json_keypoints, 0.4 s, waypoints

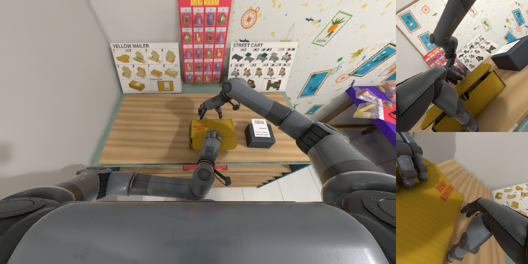R 587 -71 82, -1 -1 -100, 6 100 -1, 94, tips 17 -8 123, 29 101 125, 6 102 125, -18 102 121. L 396 -75 100, 51 -12 -85, -83 20 -52, 96, tips 17 14 121, 29 -106 124, 6 -107 125, -18 -107 121. Base. Head 0 58. Camera 119 0 665, 53 0 -85, 0 -100 0
{"right": {"points": [588.0, -69.6, 202.2, 583.2, -127.9, 83.0, 590.4, -14.5, 81.4], "thumb": [16.5, -8.3, 122.9], "index": [28.6, 101.5, 124.9], "middle": [5.6, 102.3, 124.6], "ring": [-17.5, 101.9, 121.1]}, "left": {"points": [335.0, -61.1, 202.2, 347.5, -63.4, 69.6, 443.9, -86.8, 129.8], "thumb": [17.4, 13.7, 121.4], "index": [29.0, -105.8, 123.6], "middle": [5.6, -106.6, 124.5], "ring": [-18.0, -107.2, 121.1]}, "base": [0.0, 0.0, 0.000], "head": [0.001, 1.013]}

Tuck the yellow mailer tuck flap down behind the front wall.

{"right": {"points": [587.6, -69.3, 202.3, 583.0, -127.9, 83.1, 590.3, -14.1, 81.5], "thumb": [16.6, -8.4, 122.9], "index": [28.5, 102.6, 124.3], "middle": [5.6, 102.6, 125.2], "ring": [-17.9, 102.0, 121.1]}, "left": {"points": [351.7, -62.0, 230.2, 354.0, -64.3, 96.9, 454.9, -86.8, 149.5], "thumb": [17.5, 13.3, 122.0], "index": [28.6, -106.6, 123.5], "middle": [5.6, -107.6, 124.4], "ring": [-17.6, -107.2, 121.2]}}
